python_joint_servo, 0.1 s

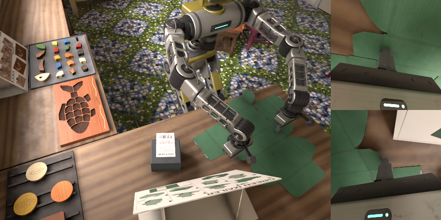R joints 89 26 -108 50 108 -73 18, 588 -220 31, -1 12 -99, 6 -99 -13, 0. L joints 82 5 -96 46 -91 79 -135, 571 59 15, 0 0 -100, 7 -100 0, 0. Torso joints 283. Base. Camera 854 -690 867, -57 30 -77, 46 89 0
right.servo_j([1.550, 0.454, -1.878, 0.873, 1.888, -1.282, 0.308])
right.gripper.move(0.000)
left.servo_j([1.436, 0.093, -1.682, 0.799, -1.582, 1.387, -2.360])
left.gripper.move(0.000)
torso.move(0.283)
base.move(0.000, 0.000, 0.000)

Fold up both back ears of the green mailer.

right.servo_j([1.488, 0.507, -1.733, 0.811, 2.037, -1.307, 0.149])
left.servo_j([1.418, 0.084, -1.687, 0.778, -1.585, 1.370, -2.371])
